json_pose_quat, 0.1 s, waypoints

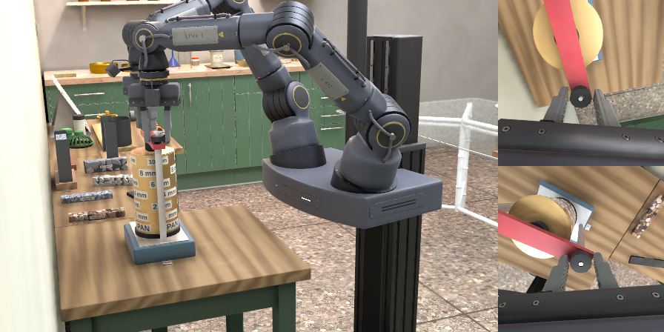R 503 -185 306, 0 0 -100, 32 -95 0, 36. L 535 -32 305, 0 0 -100, -86 51 0, 36. Base. Camera 1042 1254 589, -49 -84 -25, -86 51 -2
{"right": {"position": [0.503, -0.185, 0.306], "rotation": [0.000, -0.987, -0.163, 0.000], "gripper": 0.036}, "left": {"position": [0.535, -0.032, 0.305], "rotation": [0.001, 0.496, -0.868, 0.001], "gripper": 0.036}, "base": [0.000, 0.000, 0.000]}

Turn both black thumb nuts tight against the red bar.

{"right": {"rotation": [0.001, -0.812, -0.584, 0.001]}, "left": {"rotation": [0.000, 0.830, -0.559, -0.001]}}
